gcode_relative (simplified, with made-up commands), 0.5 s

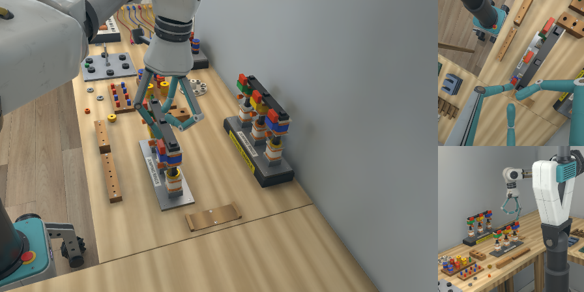R 456 -310 189, -13 1 -99, 99 -10 -13, 8, tips 0 0 200, 13 8 146, -13 8 146. Base. Camera 285 -829 630, 39 65 -65, 89 -45 8

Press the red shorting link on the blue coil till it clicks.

G91 G1 X-0.3 Y-0.2 Z-22.1 A0.1 B0.1 C0.5 S8.7
